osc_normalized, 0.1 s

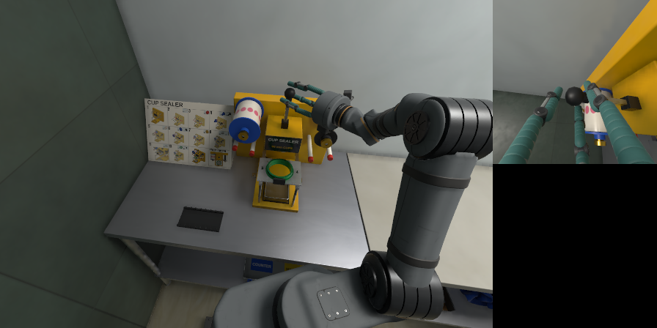R 641 -175 413, 93 34 -14, 21 -80 -57, 50. Base. Head -15 47. Camera 17 148 801, 66 -17 -73, -26 -97 0

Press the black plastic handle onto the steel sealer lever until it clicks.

[0.000, 0.000, 0.000, 0.000, 0.000, 0.000, 0.19, 0.000, 0.000, 0.000, 0.000, 0.000]
